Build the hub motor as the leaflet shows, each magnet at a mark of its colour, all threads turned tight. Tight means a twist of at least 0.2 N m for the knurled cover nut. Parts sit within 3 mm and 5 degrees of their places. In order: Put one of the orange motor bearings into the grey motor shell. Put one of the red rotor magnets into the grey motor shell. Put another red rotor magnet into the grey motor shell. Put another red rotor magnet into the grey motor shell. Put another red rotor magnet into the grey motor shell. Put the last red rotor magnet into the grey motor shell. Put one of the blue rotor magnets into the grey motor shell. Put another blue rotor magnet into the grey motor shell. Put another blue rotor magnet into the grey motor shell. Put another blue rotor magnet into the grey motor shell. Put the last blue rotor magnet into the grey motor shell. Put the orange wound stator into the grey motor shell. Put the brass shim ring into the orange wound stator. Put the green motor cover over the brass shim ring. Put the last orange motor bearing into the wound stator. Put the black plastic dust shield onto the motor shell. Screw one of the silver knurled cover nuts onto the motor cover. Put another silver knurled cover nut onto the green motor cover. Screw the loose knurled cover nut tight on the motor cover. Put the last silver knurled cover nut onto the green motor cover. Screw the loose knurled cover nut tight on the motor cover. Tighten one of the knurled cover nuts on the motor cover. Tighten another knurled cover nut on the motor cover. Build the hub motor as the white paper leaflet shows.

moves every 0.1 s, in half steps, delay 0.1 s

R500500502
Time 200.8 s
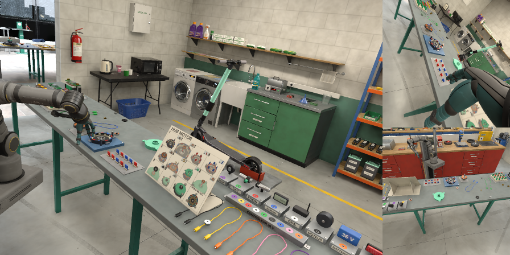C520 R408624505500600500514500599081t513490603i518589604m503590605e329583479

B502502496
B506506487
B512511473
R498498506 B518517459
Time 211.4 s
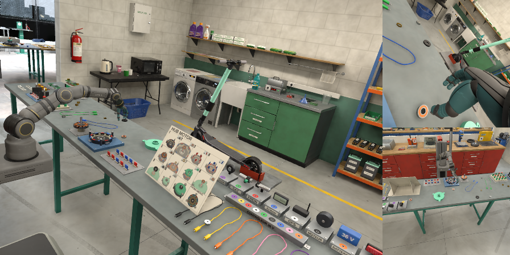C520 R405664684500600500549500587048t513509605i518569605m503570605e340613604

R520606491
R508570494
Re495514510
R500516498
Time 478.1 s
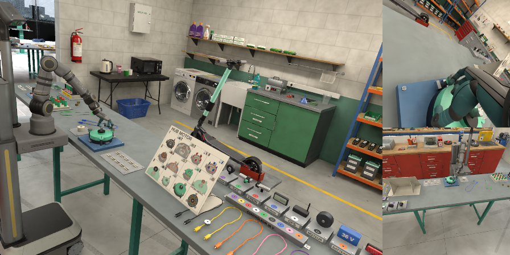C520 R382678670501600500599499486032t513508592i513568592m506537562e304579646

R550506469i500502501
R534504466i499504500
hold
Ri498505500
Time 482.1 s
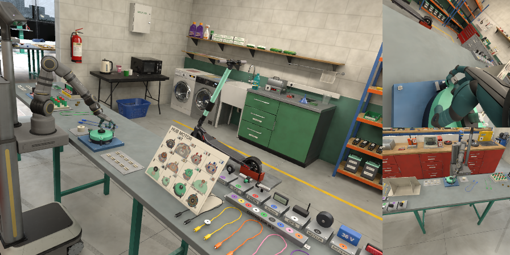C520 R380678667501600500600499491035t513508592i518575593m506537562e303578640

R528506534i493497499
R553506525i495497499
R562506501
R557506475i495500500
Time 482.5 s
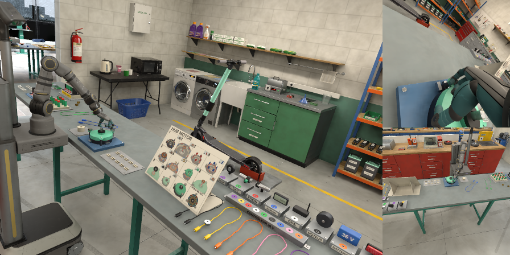C520 R383678670501600500599499487033t512508592i512569592m506537562e305579648

R536504454
R507502444i495502500
R475502445
R446502463
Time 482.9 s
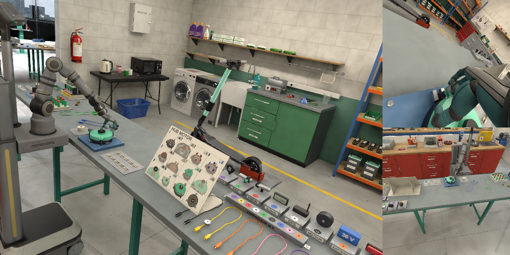C520 R389679666500600500599500488036t513508592i512575593m506537562e306579648

R436502499i496494499
R443502527i497493499
R468500544i497494498
R497500554e496504540
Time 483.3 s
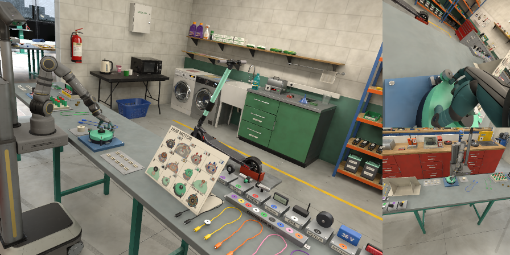C520 R380679664500600500599500486034t512508592i512572593m506537562e303578641

R528502547i497496499
R553504529
R570504500i497500500
R578504470
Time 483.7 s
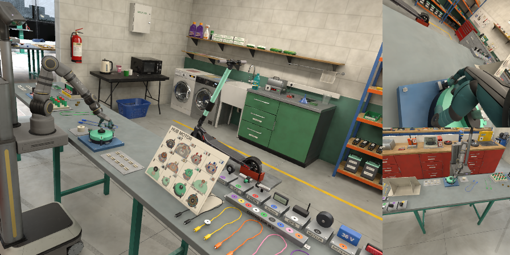C520 R383679671501600500599499486031t513508592i513566592m506537562e304579650

R568502455i496503500
R548500460i496505501
Ri496505501
R511498491i499502500
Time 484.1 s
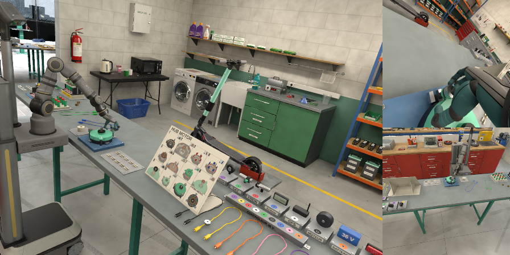C520 R392679666500600500599500487033t513508592i512570593m506537562e309581652

Ri500500499
hold
hold
R502476500t501505498i501495499
R502450500
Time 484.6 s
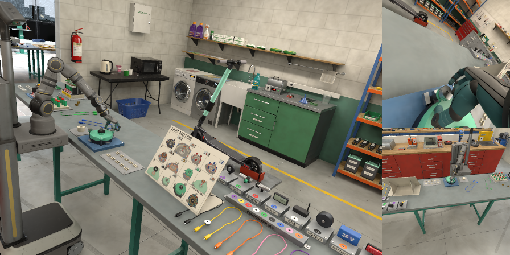C520 R393679665500600500599500487033t513508592i512570592m506537562e309581651

R502420500
R500404500i500499500
R500404500t500504500i500497500
R500416500t500501500i500499500
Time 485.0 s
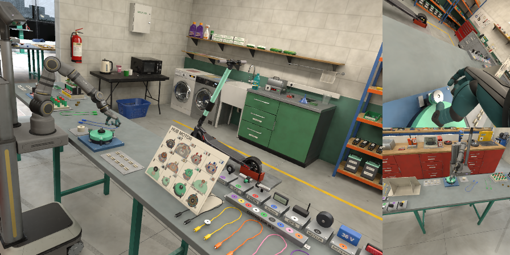C520 R393668665500600500599500487026t514513590i513566591m506537562e305578642

R500442500t500503500i501496499m500500499
Rt500499500i500501500m500500501
Rt500499500i500501500
hold
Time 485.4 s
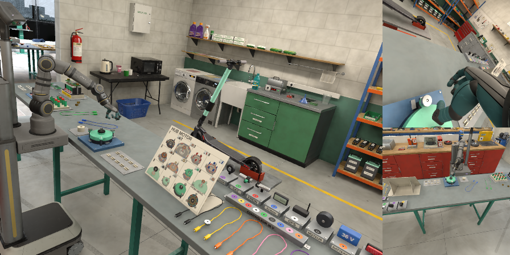C520 R393659665500600500599500487023t513515590i514564591m506537562e303577637

hold
hold
B500498500
B499494500
B498486500
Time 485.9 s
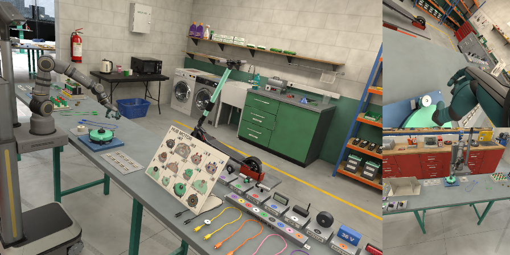C520 R393659665500600500599500487024t513514590i514565591m506537563e303577636

B497478500
B496470500
B495463500
B494456500
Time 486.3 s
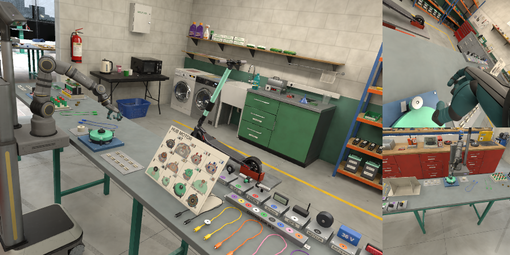C520 R399659658500600500599500487024t513514590i514565591m506537563e310577628

B493449500
B492444500
B492439500
B491434500
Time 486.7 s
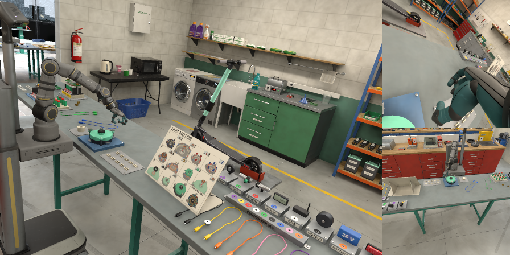C520 R412659641500600500599500487024t513514590i514565591m506537563e324577610

B491430501
B490427501
B490424500
B489422500
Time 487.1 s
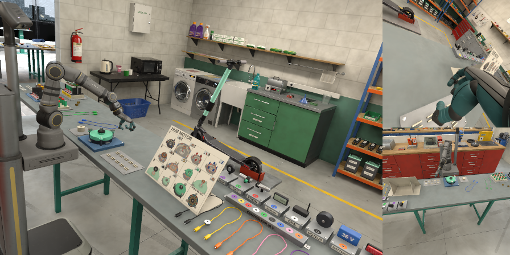C520 R430659619500600500599500487024t513514590i514565591m506537563e342577588

B489422500
B489422500
B490423500
B490425500
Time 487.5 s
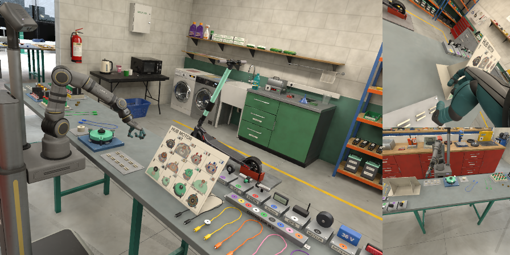C520 R449659595500600500599500487024t513514590i514565591m506537563e362577563

B490427501
B491430500
B491434500
B492439500
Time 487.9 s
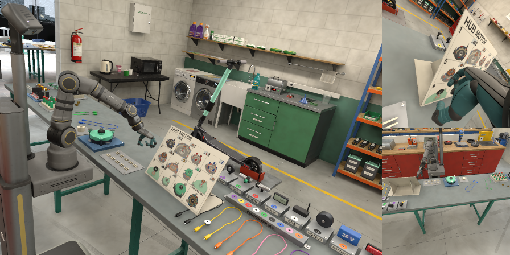C520 R468659572500600500599500487024t513514590i514565591m506537563e379577541

B492445501
B494450500
B494457500
B495463500
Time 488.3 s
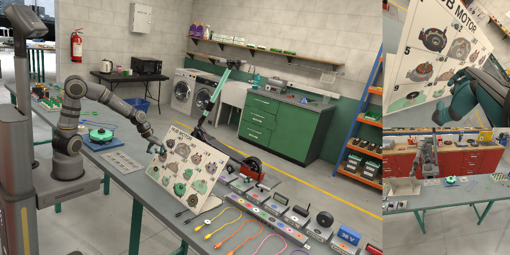C520 R481659555500600500599500487024t513514590i514565591m506537563e392577525

B496471500
B497479500
B498487500
hold
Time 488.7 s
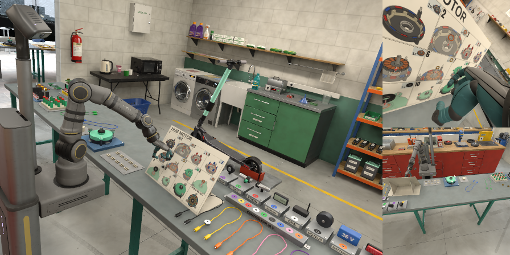C520 R488659546500600500599500487024t513514590i514565591m506537563e398577518

hold
hold
hold
hold
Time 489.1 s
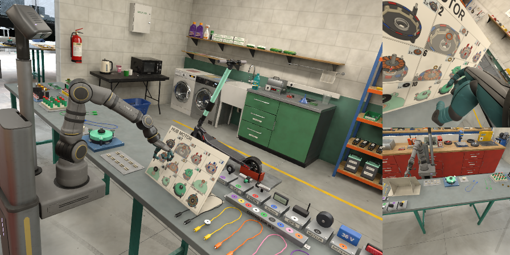C520 R488659546500600500599500487024t513514590i514565591m506537563e398577518

R521500481
R542500458
R572500428500502500500
R593500405
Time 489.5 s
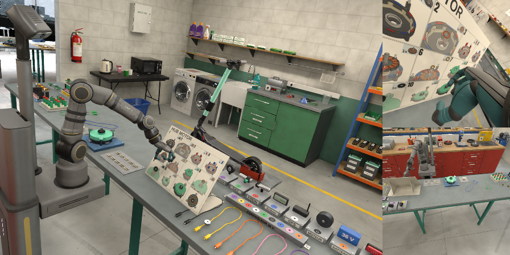C520 R493659542500600500599500487024t513514590i514565591m506537563e400577520

R608500389
R614500382500502500500
R616500378500502498500
R616500378500502498500
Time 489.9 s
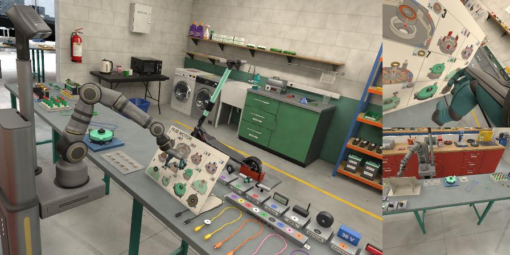C520 R509659525499600500599501486024t513514590i514565591m506537563e411581526

R616500378500502498500
R616500378
R616500378500502498500
R616504378
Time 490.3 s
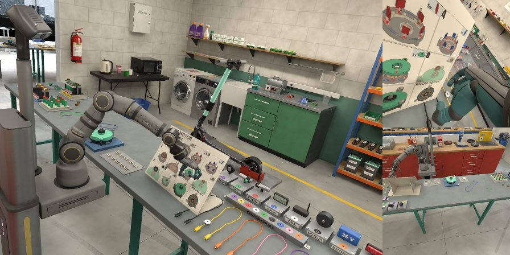C520 R527659507499600500599500484024t513514590i514565591m506537563e427588522

R612518382500502498500
R606540389
R587576408500502500500
R564606433
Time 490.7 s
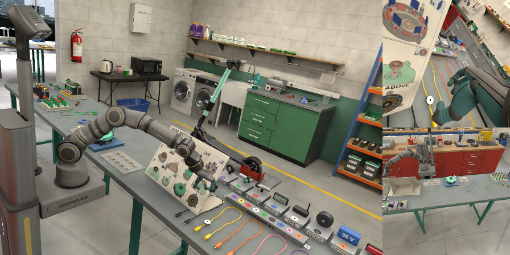C520 R543663490500600500599500483024t513514590i514565591m506537563e443602513

R538612460
R519600481
R508566492
hold
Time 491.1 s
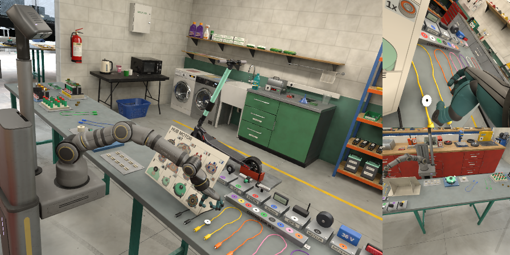C520 R548679485499600500599501483024t513514590i514565591m506537563e449613509

R500514502
hold
hold
hold
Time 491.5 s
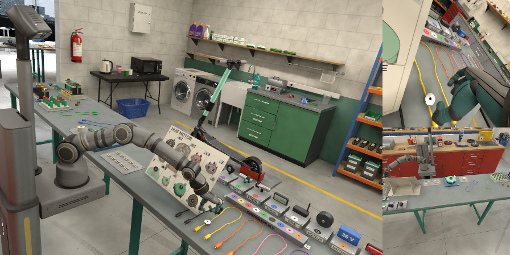C520 R548681485500600500599500483024t513514590i514565591m506537563e449613509

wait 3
R500498502
hold
hold
R500520500
R500540500
R500562502502500498500
R502570502
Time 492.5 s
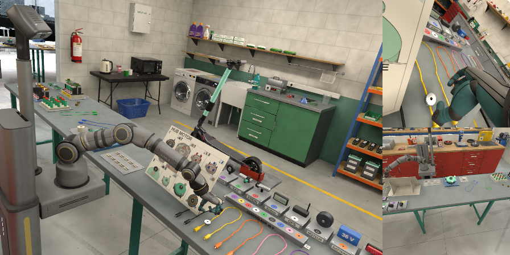C520 R548684485500600500599500483024t513514590i514565591m506537563e450615509

R502564502
R500554500
R500536500
hold
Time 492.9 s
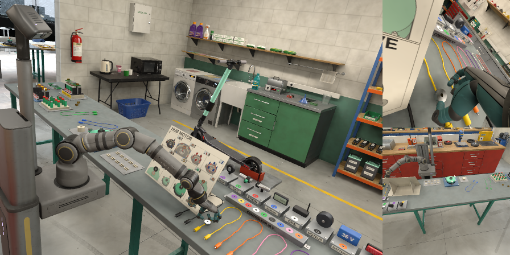C520 R548693485501600501599500483024t513514590i514565591m506537563e451618507

hold
hold
hold
hold
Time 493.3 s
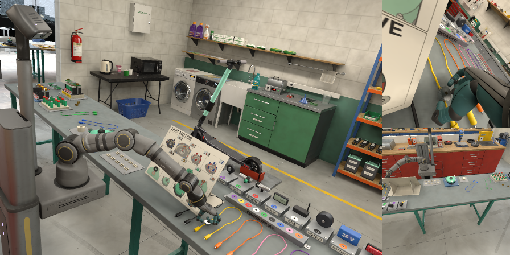C520 R548695485501600501599500483024t513514590i514565591m506537563e452619507

Rt500504500i500495500
hold
hold
Rt500502500i500495500
Rt500502500
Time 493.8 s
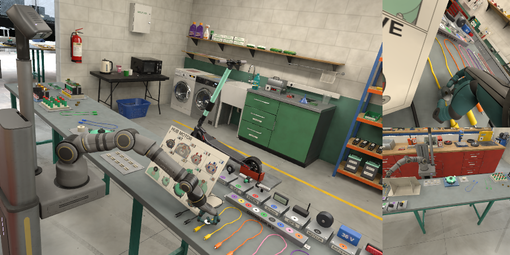C520 R548695485501600501599500483018t513518590i514559591m506537563e452619507

Ri501496500
Rt501503500i501496500
Rt501504500i501496500
Rt501502500i499500500
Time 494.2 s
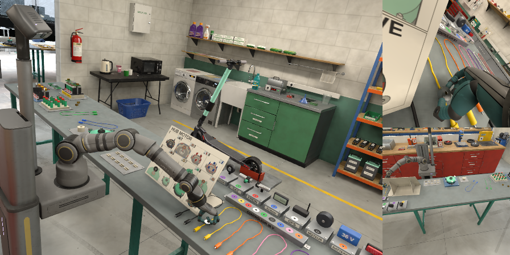C520 R548695485501600501599499483013t514520591i515555591m506537563e452619507

Rt500502499i500498499m500500499
Rt500504498i501495497m500500497
Rt500506498i501492497
R500498502m500500497
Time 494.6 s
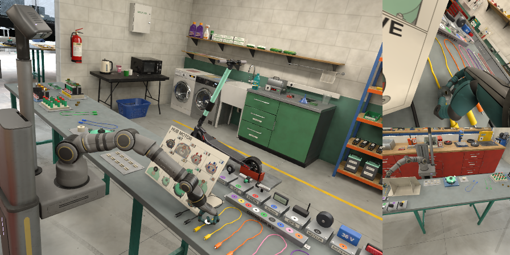C520 R548695485501600501599500483012t514521590i515555591m506537560e452619507

R500496502t500507498i501492497m500500497
R500482502
R500462500m500500497
R500438500
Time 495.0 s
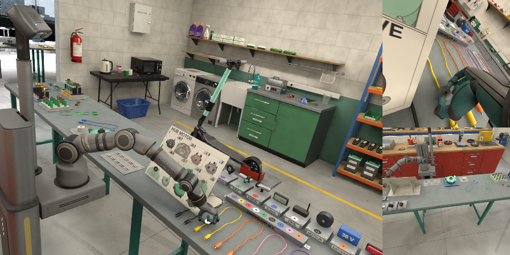C520 R548693485501600501599499483012t514522591i515555591m506537557e451618508

R500420502
R500414502m500500498
R500416502
R498432500
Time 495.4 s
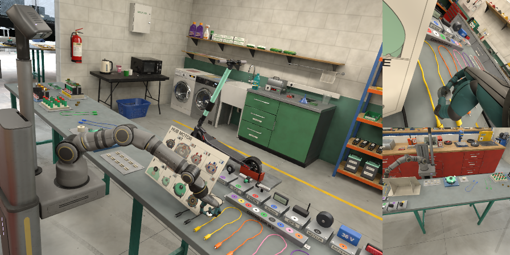C520 R548681485501600501599499483012t514522591i515555591m506537555e449613508

R500456500t500507497m500501498
hold
hold
hold
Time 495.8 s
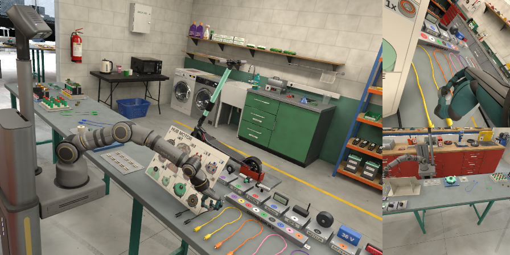C520 R548676485501600501599499483012t514522591i514555591m506538553e448611509

hold
R498472502
R496446506500498500500
R481418517498488500500
R462408534500476500500
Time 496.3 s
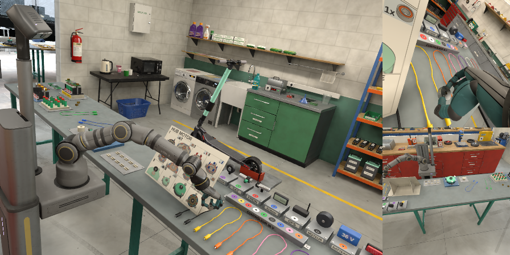C520 R548672485501600501599499483012t514522591i514555591m506538553e447609509

R435424561500456502500
R410446583500438502500
R391472603500424502500
R380486612500416500500
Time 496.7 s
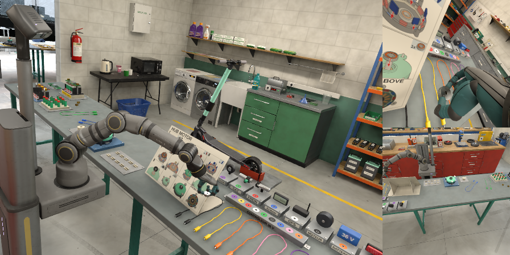C520 R538661493500600500600500505012t514522591i514555591m506538553e437596509

R376494616500414500500
R374498616500414500500
R374500616500414502500
R374500616500412502500
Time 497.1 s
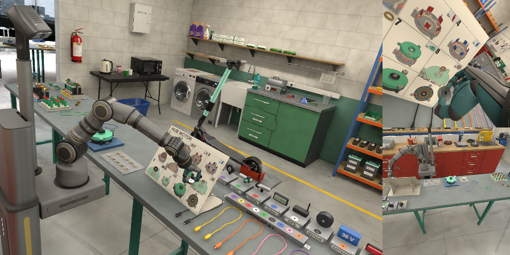C520 R520660510501600500589500546012t514522591i514555591m506538553e424586507

R376500616500412502500
R376500614502412502500
R376500614502414502500
R376500614502414502500
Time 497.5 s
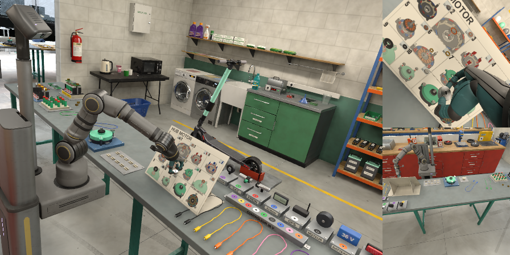C520 R502660527500600499560500580012t514522591i514555591m506538553e416582509

R376500614502414502500
R376500614500414502500
R376502614500414502500
R376502614500414502500
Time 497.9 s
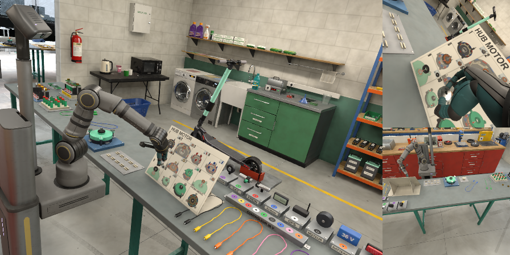C520 R483660544500600500520500598012t514522591i514555591m506538553e410579512

R376502614500414502500
R376500614500414502500
R376500614502414502500
R376500612502414502500
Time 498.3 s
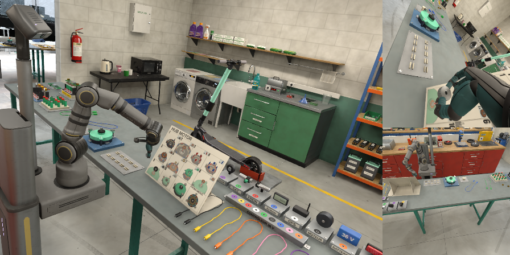C520 R464660561500600499476501597012t514522591i514555591m506538553e407579516

R376500612502414502500
R376500612500414502500
R376500612500414502500
R376500612500414502500
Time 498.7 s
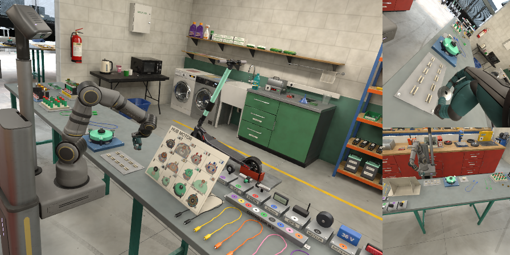C520 R446661578500600499436500577012t514522591i514555591m506538553e408579520

R378498612500416502500
R378498612502416502500
R378498612502416500500
R376500612502416500500
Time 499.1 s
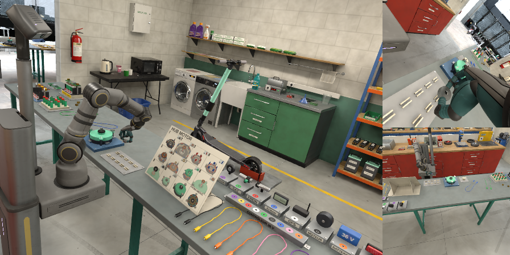C520 R427660594500600499409500542012t514522591i514555591m506538553e416583528

R376500612502416500500
R376500612502416500500
R376500612502416502500
R378500612502416502500
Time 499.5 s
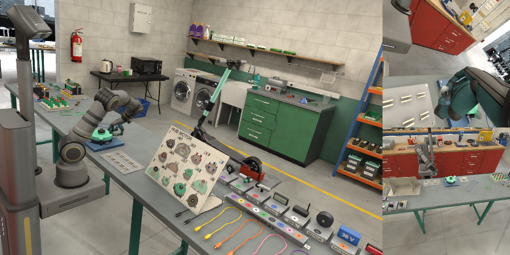C520 R408660611500600499400500498012t514522591i514555591m506538553e421592544

R378506610500418500500
R384514604500422500500
R412534578500440500500
R443548549502462500500
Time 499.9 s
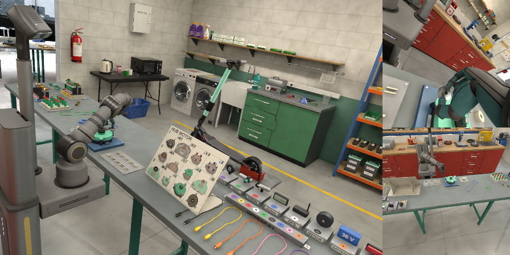C520 R390661628500600499410499457012t514522591i514555591m506538553e413610567

R473544521502482500500
hold
R498510502
hold
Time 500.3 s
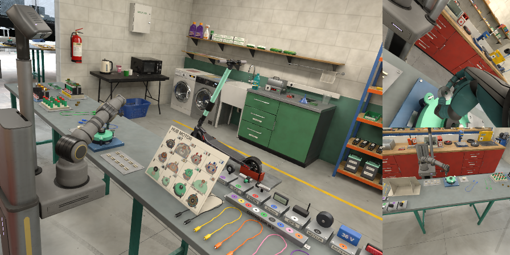C520 R385668632500600499416499446012t514522591i514555591m506538553e410616571

hold
hold
Rt499507496
hold
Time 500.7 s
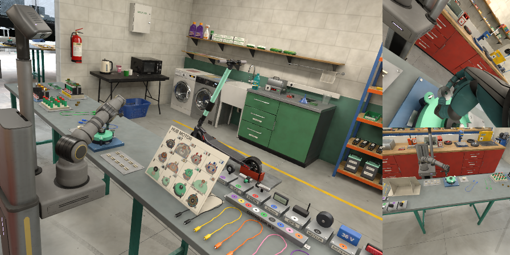C520 R385668632500600499416500446012t514522591i514555591m506538553e410616571

R502498498
R504496496
hold
hold
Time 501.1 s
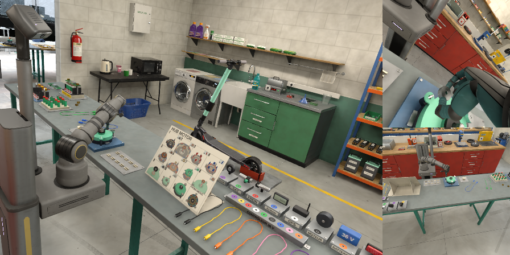C520 R385668632500600500416500446012t513522590i514556591m506538553e410616571

hold
hold
R498518494
R497534490
R497546490
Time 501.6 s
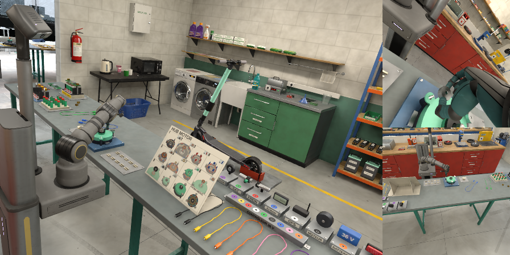C520 R385669631500600500416500446012t513522590i514556591m506538553e411615571

R498544492502500498500
R498536496
R500526498
R500520498
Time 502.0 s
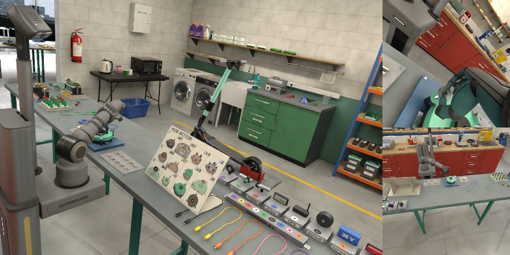C520 R385676631501600500416501446012t513522590i514556591m506538553e412616570

R502516498
hold
hold
R500502498
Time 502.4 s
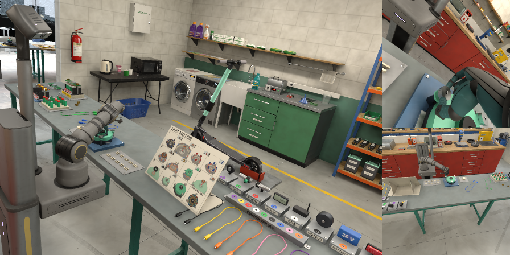C520 R385678631501600500416501446012t513522590i514555591m506538553e412616571

hold
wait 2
R500500498500516500500
R500500498500534500500
R500498498500568500500
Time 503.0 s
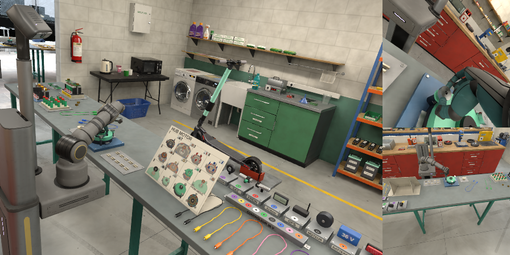C520 R385678631501600500413501451012t513522590i514555591m506538553e413615570

R500498500500594502500
R500498500500602502500
R502498498500594502500
R502498498500566500500
